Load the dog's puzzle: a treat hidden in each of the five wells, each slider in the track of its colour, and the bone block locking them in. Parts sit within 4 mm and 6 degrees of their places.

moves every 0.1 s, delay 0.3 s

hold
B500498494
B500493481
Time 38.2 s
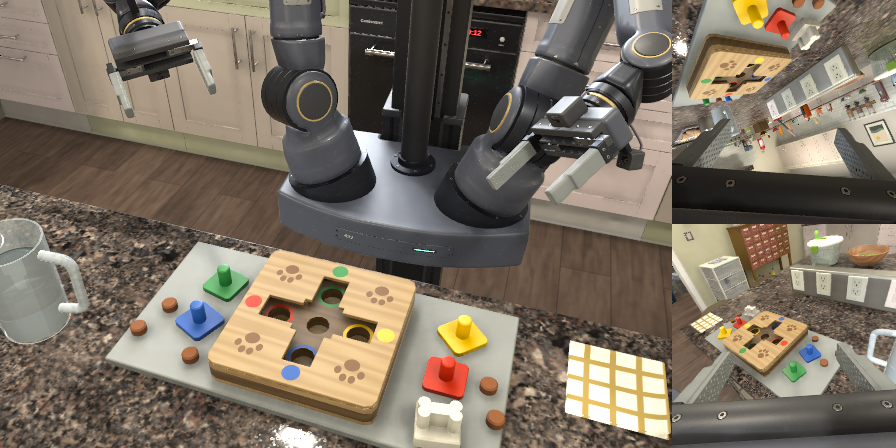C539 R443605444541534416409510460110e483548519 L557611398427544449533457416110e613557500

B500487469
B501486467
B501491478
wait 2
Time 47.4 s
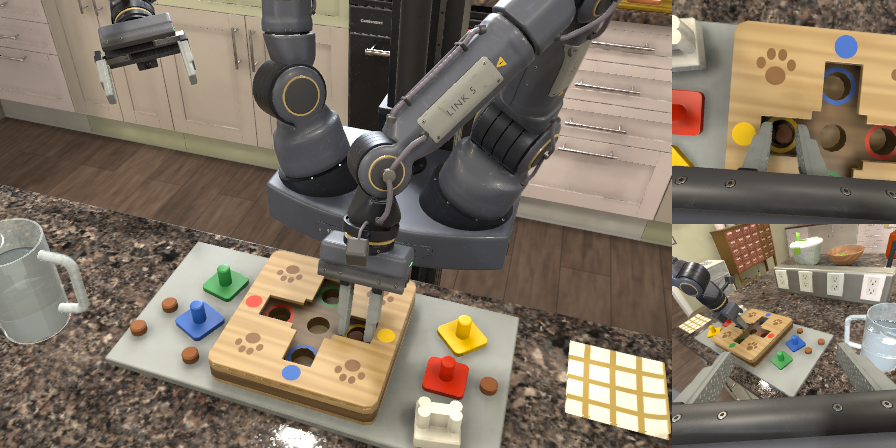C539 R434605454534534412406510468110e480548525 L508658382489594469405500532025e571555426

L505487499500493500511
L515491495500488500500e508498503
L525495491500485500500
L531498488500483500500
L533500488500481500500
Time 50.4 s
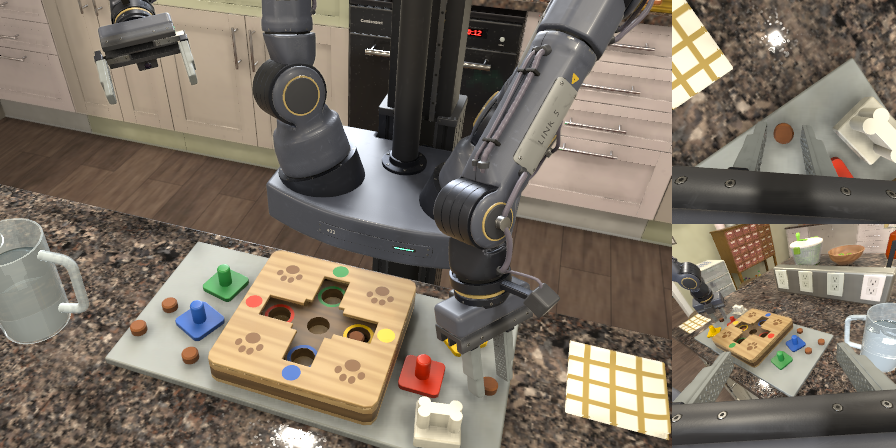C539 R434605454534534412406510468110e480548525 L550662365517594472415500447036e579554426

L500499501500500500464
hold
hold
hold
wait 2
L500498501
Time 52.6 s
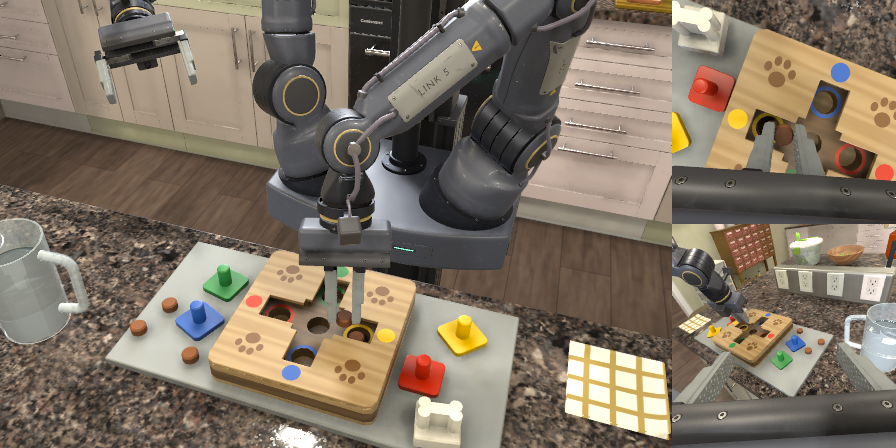C539 R434605454534534412406510468110e480548525 L502651383498594467400501508020e566554427

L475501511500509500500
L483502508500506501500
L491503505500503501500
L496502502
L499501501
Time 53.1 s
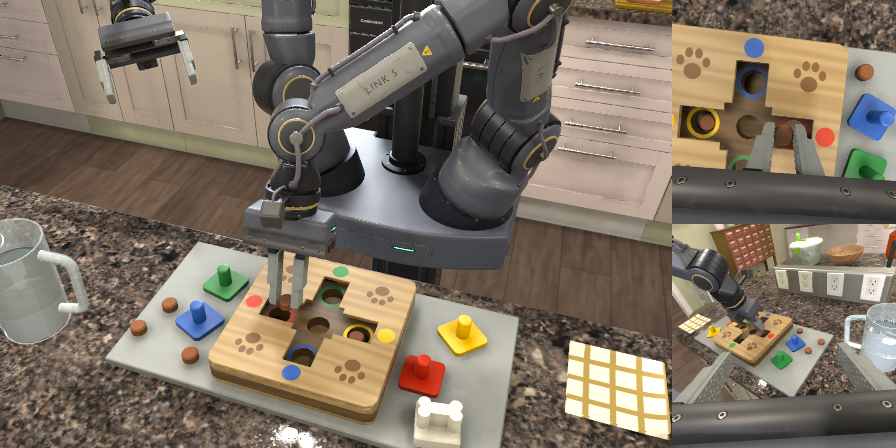C539 R434605454534534412406510468110e480548525 L484651390491594468405501531019e556557425

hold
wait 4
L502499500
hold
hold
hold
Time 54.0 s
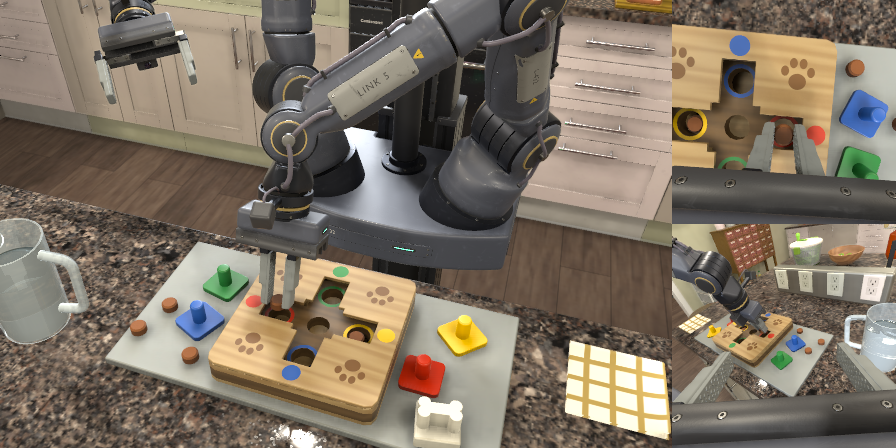C539 R434605454534534412406510468110e480548525 L482652391489594468405500532020e554558424

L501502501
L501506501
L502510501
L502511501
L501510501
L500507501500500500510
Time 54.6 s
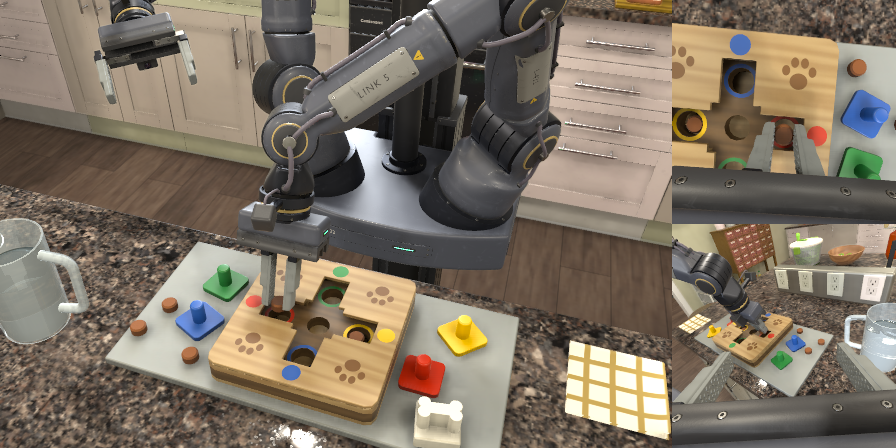C539 R434605454534534412406510468110e480548525 L482654390489594468405500532020e554558424

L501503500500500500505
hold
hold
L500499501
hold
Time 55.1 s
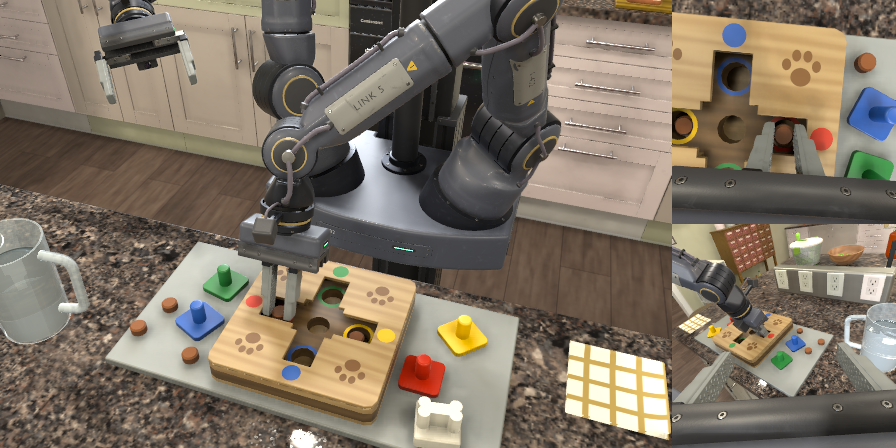C539 R434605454534534412406510468110e480548525 L482658391490594468405500532024e552559423

hold
hold
L501491501
L501484501500501500500
L499483501500505500500
L497487501500510500511
